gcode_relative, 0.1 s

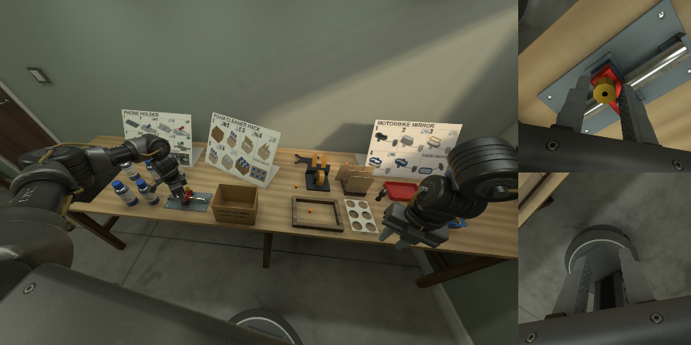R 419 -290 241, 0 0 -100, -34 -94 0, 31. L 511 482 72, 0 0 -100, 68 74 0, 31. Base. Camera 129 20 726, 68 17 -71, 24 -97 0

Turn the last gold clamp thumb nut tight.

T2 G91 G1 X0.0 Y0.0 Z0.0 A0.0 B0.0 C11.9 S31.0
